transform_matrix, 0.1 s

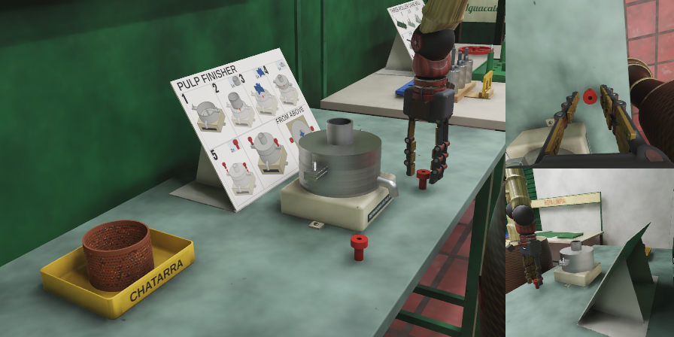R 298 -346 46, 0 0 -100, -90 43 0, 46. Base. Camera 311 825 510, 29 -88 -37, -96 -29 -5
matrix: -0.427 -0.904 0.002 0.298 -0.904 0.427 -0.003 -0.346 0.002 -0.003 -1.000 0.046; gripper: 0.046
base: 0.000 0.000 0.000

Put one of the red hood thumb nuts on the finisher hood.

matrix: -0.427 -0.904 0.003 0.298 -0.904 0.427 -0.005 -0.346 0.003 -0.005 -1.000 0.045; gripper: 0.019
